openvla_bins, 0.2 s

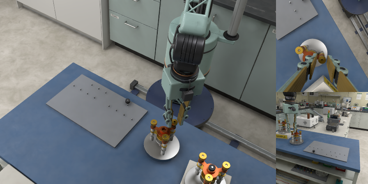R 139 104 1186, -4 69 73, 96 -17 21, 34. Base. Camera 1939, 4 -69 -73

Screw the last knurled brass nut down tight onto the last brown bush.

127 128 129 130 86 83 56 128 128 128
